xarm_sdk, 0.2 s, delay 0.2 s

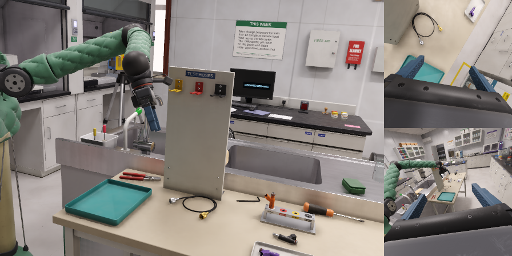R 511 -99 529, 28 96 -7, 96 -27 3, 110. L 683 735 300, 35 26 -90, 91 -30 27, 110. Camera 1641 528 559, -92 32 -25, 31 95 7
right.set_servo_cartesian([511.0, -99.1, 528.9, 155.7, -85.4, 98.3])
right.set_gripper_position(850)
left.set_servo_cartesian([683.4, 734.8, 300.1, 163.2, -20.3, 77.8])
left.set_gripper_position(850)

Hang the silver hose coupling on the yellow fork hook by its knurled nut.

right.set_servo_cartesian([511.1, -99.2, 528.7, 154.6, -85.5, 99.4])
left.set_servo_cartesian([687.3, 744.2, 253.7, 168.1, -19.6, 85.5])
